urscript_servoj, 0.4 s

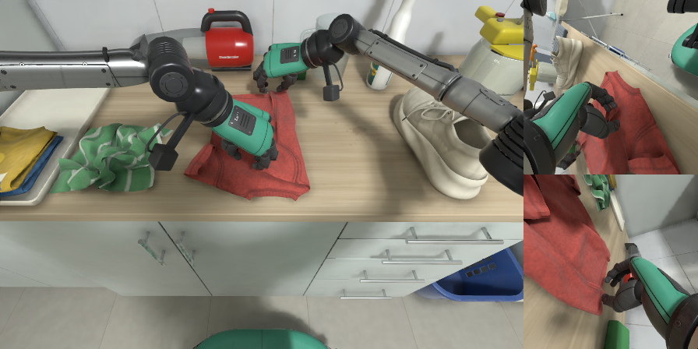R joints 80 24 -74 59 105 -45 -79, 686 -27 922, 49 13 -86, 0 99 15, 22, tips 15 29 125, 24 65 125, 6 65 126, -10 40 66, -22 39 59. L joints 104 44 -104 115 92 -47 -39, 446 28 927, 36 8 -93, 19 97 16, 23, tips 15 -28 124, 24 -66 125, 7 -65 125, -10 -40 66, -22 -39 59. Torso joints 247. Base. Head 0 46. Camera 132 0 1291, 60 0 -80, 0 -100 0
servoj([1.4045, 0.4142, -1.2995, 1.0287, 1.8278, -0.7789, -1.3766]) # right
rq_move(198) # right
set_thumb([0.015, 0.029, 0.125]) # right
set_index([0.024, 0.065, 0.125]) # right
set_middle([0.006, 0.065, 0.126]) # right
set_ring([-0.010, 0.040, 0.066]) # right
set_little([-0.022, 0.039, 0.059]) # right
servoj([1.8134, 0.7694, -1.8065, 2.0106, 1.5981, -0.8220, -0.6809]) # left
rq_move(194) # left
set_thumb([0.015, -0.028, 0.124]) # left
set_index([0.024, -0.066, 0.125]) # left
set_middle([0.007, -0.065, 0.125]) # left
set_ring([-0.010, -0.040, 0.066]) # left
set_little([-0.022, -0.039, 0.059]) # left
set_torso([0.247])
set_base([0.000, 0.000, 0.0000])
set_head([0.0011, 0.8013])

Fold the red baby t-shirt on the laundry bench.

servoj([1.4404, 0.4254, -1.2984, 1.0541, 1.8093, -0.8078, -1.3311]) # right
set_index([0.024, 0.066, 0.125]) # right
set_ring([-0.010, 0.040, 0.065]) # right
set_little([-0.021, 0.040, 0.059]) # right
servoj([1.8336, 0.7855, -1.7706, 2.0150, 1.6432, -0.8534, -0.6987]) # left
rq_move(193) # left
set_thumb([0.015, -0.027, 0.124]) # left
set_middle([0.007, -0.066, 0.125]) # left
set_little([-0.021, -0.039, 0.058]) # left
set_base([0.000, 0.000, -0.0001])
